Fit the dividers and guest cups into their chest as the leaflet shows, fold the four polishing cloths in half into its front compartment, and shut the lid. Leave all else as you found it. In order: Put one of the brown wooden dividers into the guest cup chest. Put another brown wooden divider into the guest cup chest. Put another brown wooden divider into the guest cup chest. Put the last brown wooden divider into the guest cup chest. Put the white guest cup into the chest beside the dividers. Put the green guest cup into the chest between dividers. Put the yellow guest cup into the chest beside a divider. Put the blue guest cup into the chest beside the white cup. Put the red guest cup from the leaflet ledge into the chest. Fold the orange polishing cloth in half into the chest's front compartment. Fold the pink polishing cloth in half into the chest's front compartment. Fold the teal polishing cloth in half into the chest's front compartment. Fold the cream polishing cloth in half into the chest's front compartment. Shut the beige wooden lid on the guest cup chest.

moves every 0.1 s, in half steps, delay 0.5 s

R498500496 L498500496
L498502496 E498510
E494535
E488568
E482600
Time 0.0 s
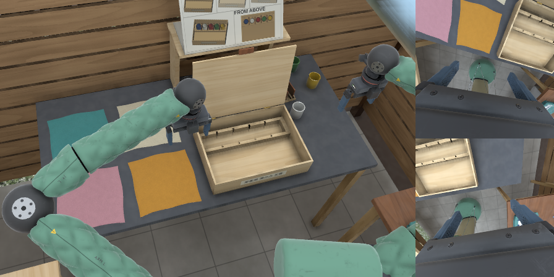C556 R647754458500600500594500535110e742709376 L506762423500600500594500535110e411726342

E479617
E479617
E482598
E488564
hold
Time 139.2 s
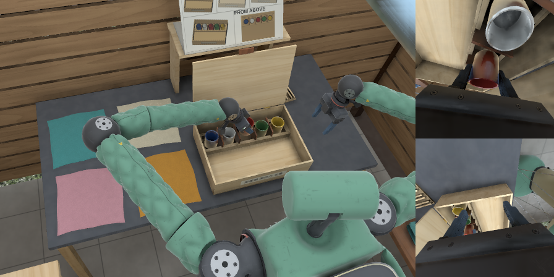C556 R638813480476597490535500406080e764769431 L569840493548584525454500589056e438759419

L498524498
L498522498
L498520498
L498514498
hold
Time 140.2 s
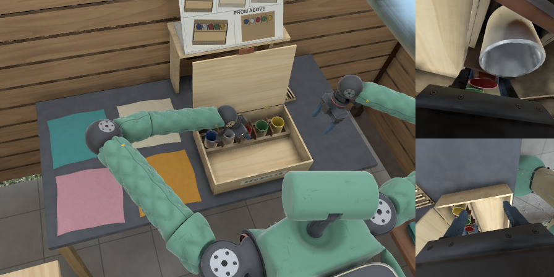C556 R638813480476597491535500406080e764769431 L569850493548584525454500589056e439764420

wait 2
L496486496
L494470494
L494458494
L496456494e496474494
L494454494e498470494
L492456492
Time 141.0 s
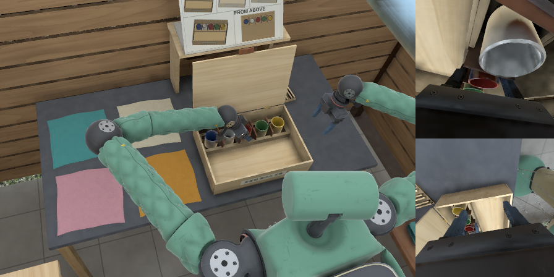C556 R638813480476597490535500406080e764769431 L569850493548584525454500589072e438764420

L483462485498500502500
L471462479498502504500
L456470468498504508500
L442474455495504512500
L429472446493504514500e466466450
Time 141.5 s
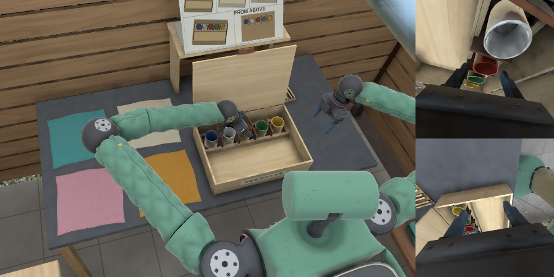C556 R638813480476597490535500406080e764769431 L568839491548584525454500589072e436757417

L421470440491506516500e463460442
L419468440491508518500e463464440
L417468438491508518500e461468436
L419470434493508516500e459472430
L419472432493508516500e463474430
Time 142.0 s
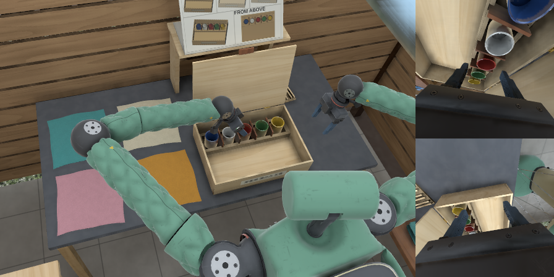C556 R638813480476597490535500406080e764769431 L557831484543588521456499590072e429750407

L423478430493508516500e469476432
L429480434493506516500
L441484445493506512500
L452486456496506510500
L464490464498504508500
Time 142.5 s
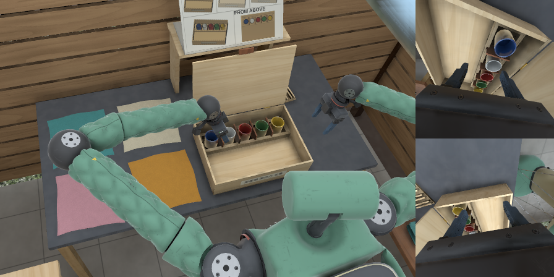C556 R638813480476597490535500406080e764769431 L537822468532594514462499593072e418741389

L473494473498502506500
L485498485
hold
hold
hold
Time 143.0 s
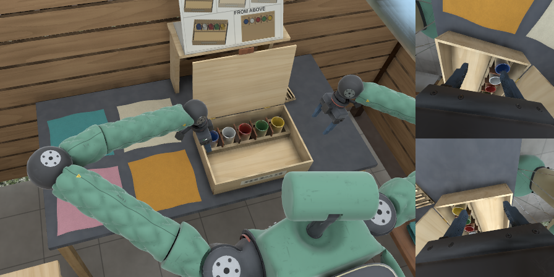C556 R638813480476597490535500406080e764769431 L521818455522597508467500595072e412738374

E507500
E526498
E555496
E588494
E619491
E643489
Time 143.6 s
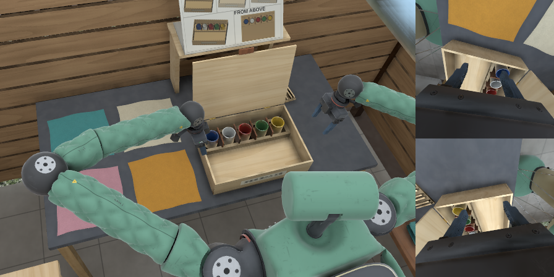C556 R638813480476597490535499406080e764769431 L519817452520598507468500595072e411738372

L499500497 E657488
E662488
E655489
E640490
E614492
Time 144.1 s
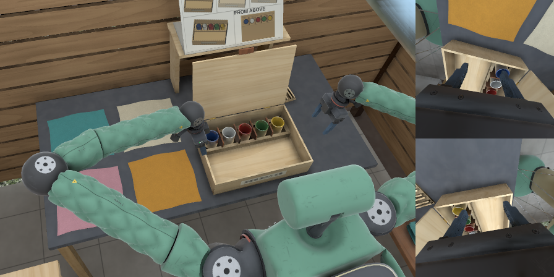C556 R638813480476597490535500406080e764769431 L519817452520598507468500595072e411738372

E581494
hold
hold
hold
hold
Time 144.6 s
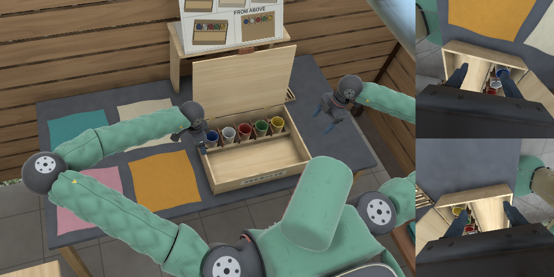C556 R638813480476597490535500406080e764769431 L519817452520598507468500595072e411738372

hold
hold
hold
E497500
E481502
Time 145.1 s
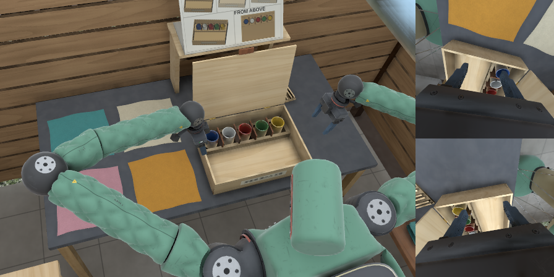C556 R638813480476597490535500406080e764769431 L519817452520598507468500595072e411738372

E454506
E420511
E388515
E362519
E346521
E342522
E349520
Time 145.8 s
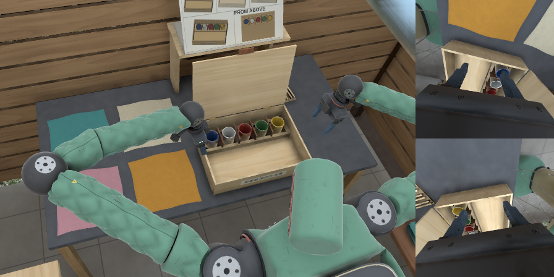C556 R638813480476597490535500406080e764769431 L519817452520598507468500595072e411738372

E366518
E395514
E431509
hold
hold
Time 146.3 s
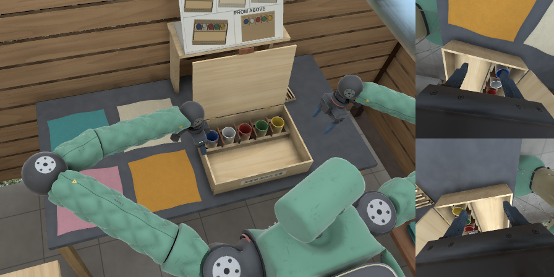C556 R638813480476597490535500406080e764769431 L519817452520598507468500595072e411738372

hold
hold
hold
hold
hold
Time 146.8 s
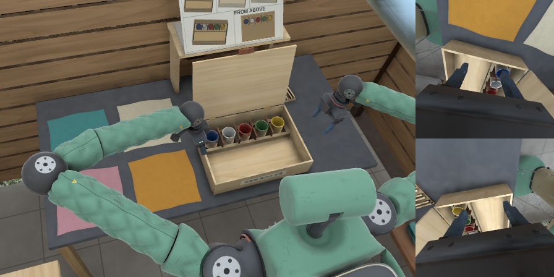C556 R638813480476597490535500406080e764769431 L519817452520598507468500595072e411738372

B500504500
B499513500
B498526499
B496540499
B495551499
B494558499
B494564499
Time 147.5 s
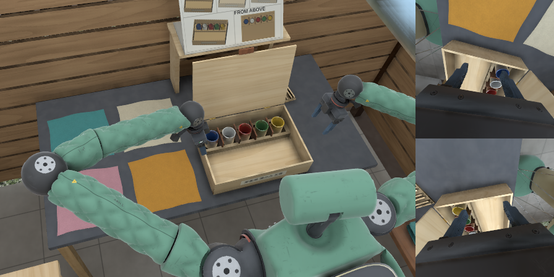C556 R636813480476597490535499406080e762769430 L517817452520598506468500595072e409738371

B494566499
B494565499
B494559499
B495552499
B496541499
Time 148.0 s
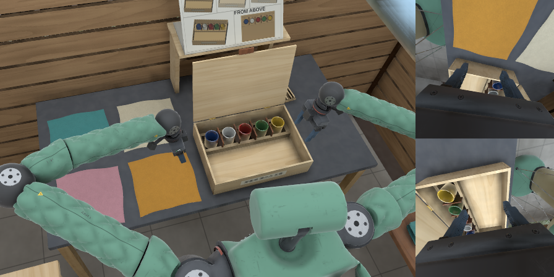C556 R613813467476597491535500406080e739769418 L494817440520598507468500595072e386738360

B497529500
B498517500
hold
hold
hold
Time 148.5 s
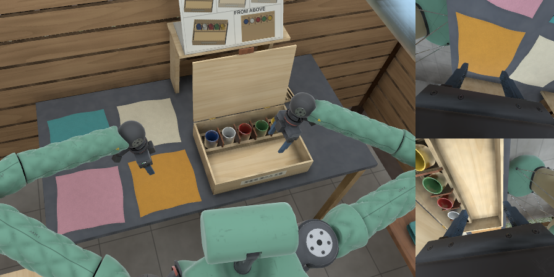C556 R587813454476597491534500406080e713769405 L468817427520598507469500595072e360738349

hold
hold
R484502496500500500496 L496508497500500500496
R471506494 L496516497
R453510491500500498500 L496522499
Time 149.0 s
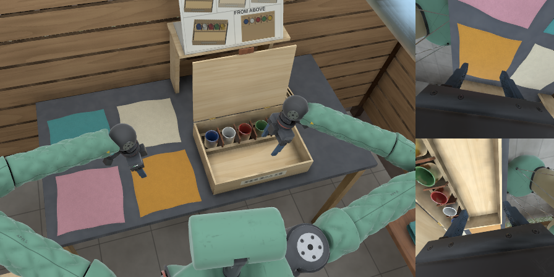C556 R584813453476597491534499406080e710769403 L465817426520598506469500595072e356738347

R439512489502500498496 L494522499500500500496
R425514487502502498500 L494526499
R415514485500502498496 L494530499502500500496
R403516486e430476591 L494532499
R401518485500500500496e426474588 L492532499500500500496
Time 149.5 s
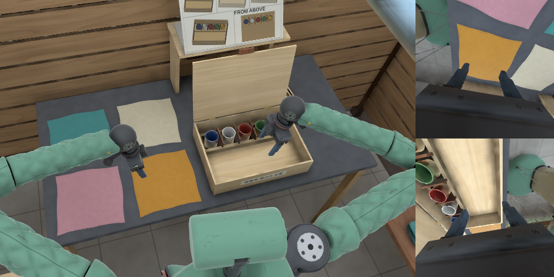C556 R579814452476597491534499406076e707768408 L464819426520598506469500595068e356740347

R401518483502502498500 L494532499
R401518483502502498496 L496530499500500500496
R401518483 L496530499e499510506
R399518483502502500496 L496532499502500498496e499510504
R401516485502502498500 L496528499
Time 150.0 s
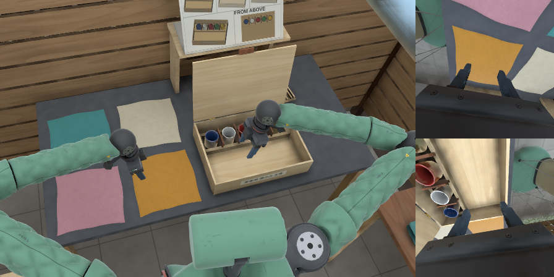C556 R556818449478597491534499406064e692763428 L463827426520598506469500595056e356743348

R403518484500500498496e397488570 L496526497500500500500
R409518485500500500500e402490558 L498524498
R413520485502502500496e405494553 L500524498
R431524488e421502541 L500522500
R447530490 L500522498500500500497
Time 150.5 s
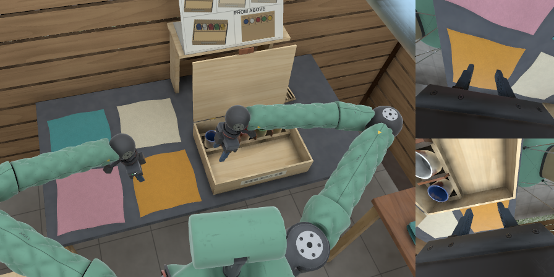C556 R531822446479598493532500405056e667759449 L462834427520598507469500595048e355746349

R466536495500500500500 L502522498
R479540493 L502522498
R489542494 L502522500
R492544497 L502522498
R496546497 L504522499
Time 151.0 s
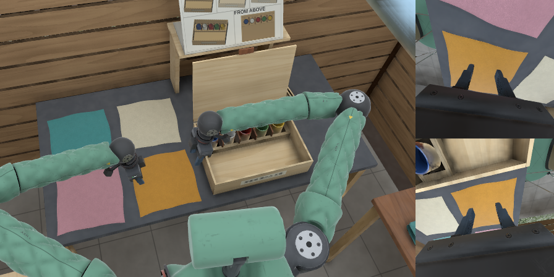C556 R511828443480598494531500405048e645758461 L462840427520598506469500595048e355749350

R496548497e487520506 L504522499
R496546497 L502520500
R496542497 L502516498
R499540496 L502516498
R499532496 L502514498
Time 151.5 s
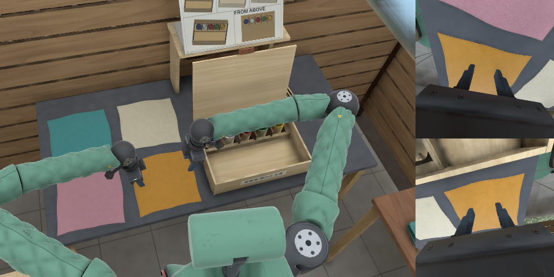C556 R507839442480598493531500405048e640764464 L462846427520598506469500595045e356752352

L500510498
R500506498
hold
L502502498
hold
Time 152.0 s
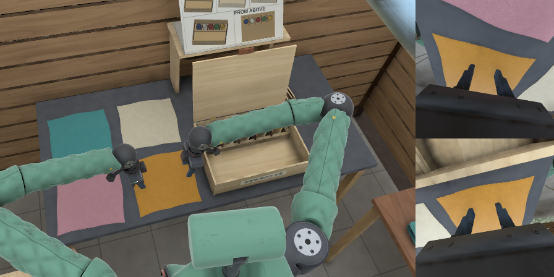C556 R506850442480598493531500405048e638769465 L462850427520598506469500595045e356755354

hold
R500514498 L500512500
R500526498 L500524498e504508511
R500534498 L500534498e502512510
R500530500 L502530500e502512510
R502526498 L500526498
R502520498 L500520498
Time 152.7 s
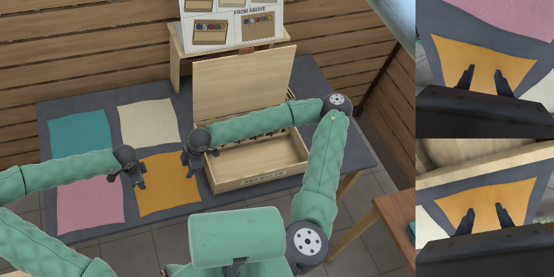C556 R506850442480598493531500405048e638770465 L462851427520598506469500595045e356755354

R502516498 L500516498
R500514498 L502512498
R500512500 L500510498
R500510498 L500510498
R500508498500500500497 L500510498
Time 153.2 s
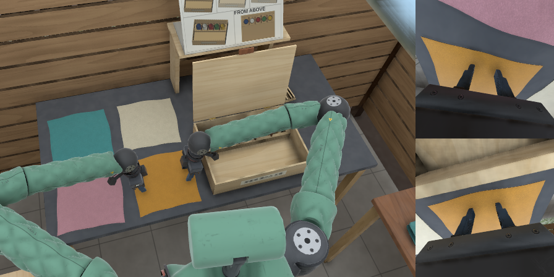C556 R506857441480598493532500405048e637774465 L462858427520598506469500595045e356758356

hold
L500510498500500500500
hold
hold
hold
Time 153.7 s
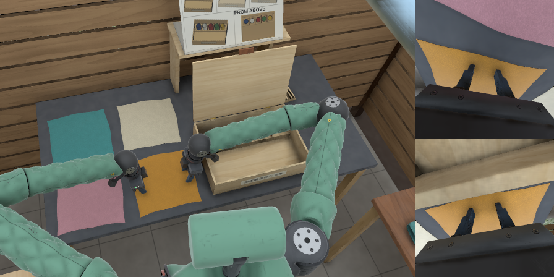C556 R506860441480598493531500405048e637775465 L462860427520598507469500595045e357759356

R502506500500500500495 L500508498500500500495
R502504500 L500506498
R500504498500500500495
Re498496502
R501504496502500500495
hold
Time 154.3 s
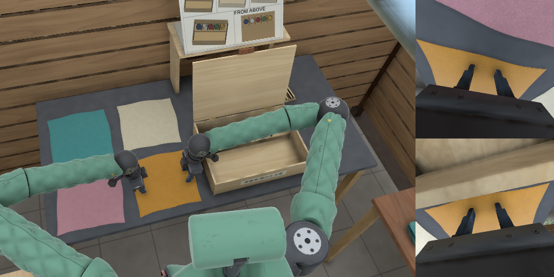C556 R506860441480598493531500405041e637775465 L462860427520598507469500595045e357759356

R500504498500500500495 L500506498500500500495
R500504498
R500504500500500500495 L500506498500500500495
hold
R500504498500500500495 L500506498500500500495
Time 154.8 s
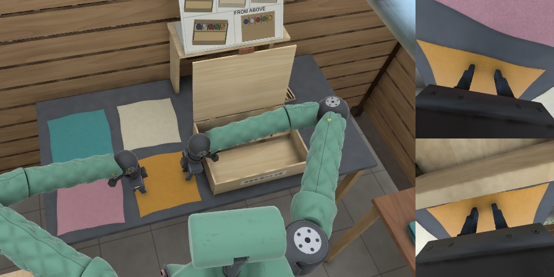C556 R506860442480598494532500405031e636774466 L462860427520598507469500595041e357759356

hold
R500504498500500500495 L500506498500500500495
hold
R502504498500500500496 L501506496500500500495
hold
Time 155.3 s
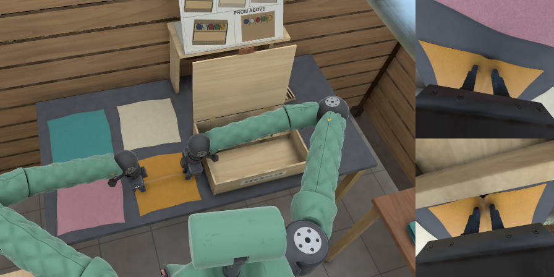C556 R506860441480598493532500405018e636774466 L462860427520598507469500595027e356759356

R500504498500500500497 L502506498500500500495
hold
R500504500502500500497 L500506498500500500496
hold
L500506498500500500497
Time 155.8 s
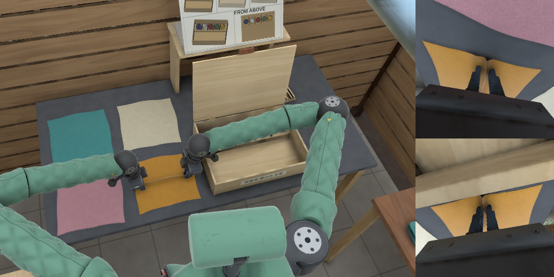C556 R506860441480598493531500405009e636774466 L462860427520598507469500595018e356759356

L500506498500500500495
R500502500 L501504496
hold
hold
hold
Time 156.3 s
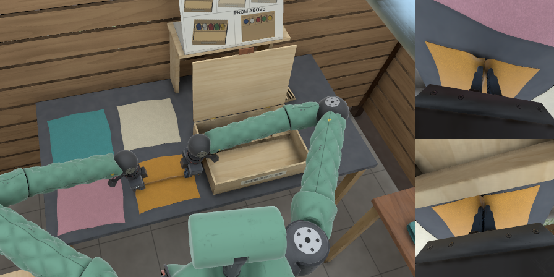C556 R506860441480598494531500405002e636774466 L462860427520598507469500595006e356759356

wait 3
R500490500 L503492496
R500480500 L503482496
R502474498 L500474498
R502474498 L500474498
R500474498 L500474498
R500474498 L500474498
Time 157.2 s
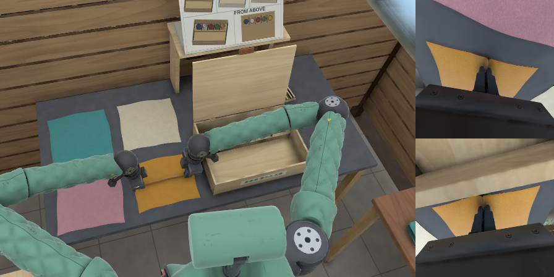C556 R506859441480598494531500405002e636774466 L462859427520598507469500595003e356759356

R500472498e500480500 L500472500
R502466498 L502468500
R502456498 L502458498e505474497
R500448498 L500448498
R500444498e500470498 L500442498
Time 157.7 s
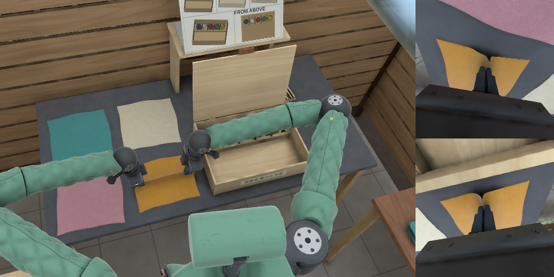C556 R506852441480598494531500405002e637771465 L462852427520598507469500595003e356756354

R500438500e505462497 L500438498
R500440500 L500438498
R500442498 L500444498
R500438498 L502438500e505466493
R502438498 L500440498e505468493
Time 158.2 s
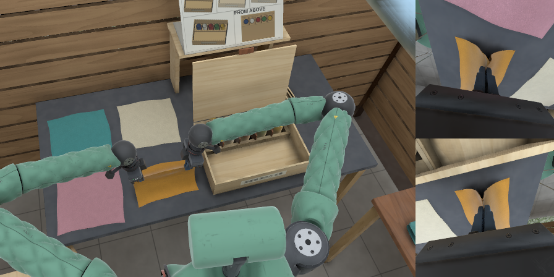C556 R506840441480598494531500405002e639764464 L462840427520598507469500595003e356749351

R502440498 L502438498
R500440498 L500440498
R500444498 L500444498
R500448498 L500448498
R502458500e499478496 L502458498
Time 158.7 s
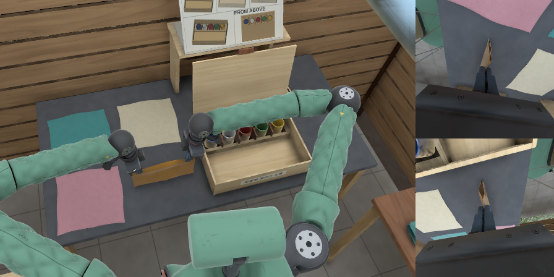C556 R506824441480598494531500405002e640756463 L462824427520598507469500595003e356742347

R502472498e501480496 L502470498
R500486498e498494500 L500486498
R500496498e496502501
Re498502502
hold
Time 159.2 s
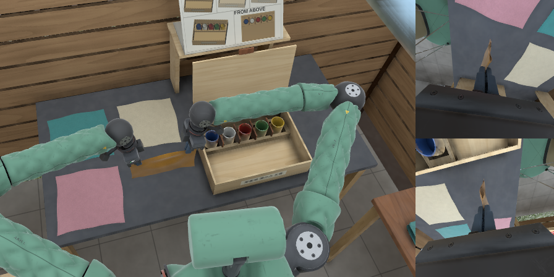C556 R506810441480598494532500405002e641749462 L462810427520598507469500595003e356737344

hold
hold
hold
R502502498
hold
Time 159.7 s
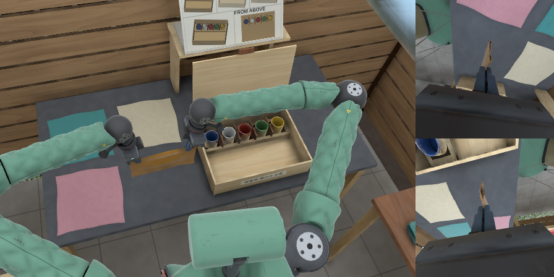C556 R506808442480598494532500405002e641748461 L462808427520598507469500595003e356736344

hold
hold
R513488496 L512486498e509486509
R525474496 L525474498
R544472501 L544472501500500502500
R560480505 L560480505
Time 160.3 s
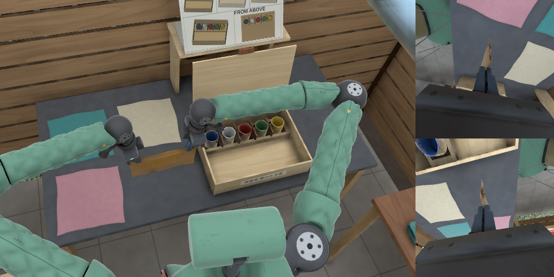C556 R506808442480598494532500405002e641748461 L462808427520598507469500595003e356736344

R577490511498502500500e576510463 L577490513e542474569
R588498517e588514454 L588496517e551474580
R596500520e593520447 L596500518e558476587
R598502519e591524443 L596500520e562478586
R598502519e590526439 L596502520e566482585
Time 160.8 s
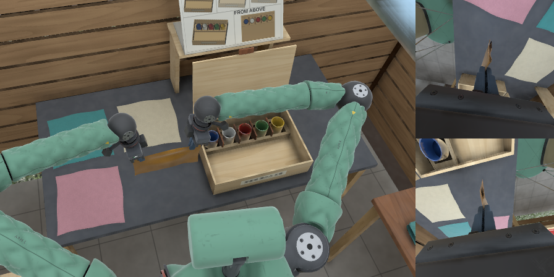C556 R512803442480598494531501405002e650748457 L469803427520598507469500595003e360731350

R596500518e586526436 L596502520500502498500e571484581
R598500519e583528431 L598502519
R596500518500502498500e577526431 L596500518
R597502516e573528428 L597502516
R593504512e565528429 L593504514
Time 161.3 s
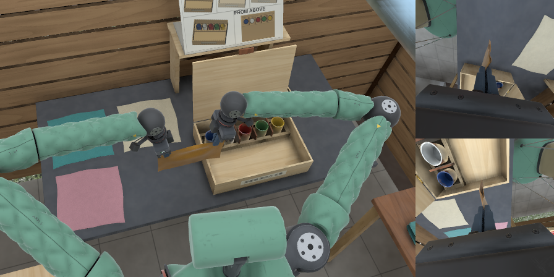C556 R536802446480598493531500405002e674753443 L492802433519598506469500595003e375724371

R584504506 L584504508
R578504504 L578504506
R573506501 L573506501
R571506498 L571506498
R570508494 L570508494
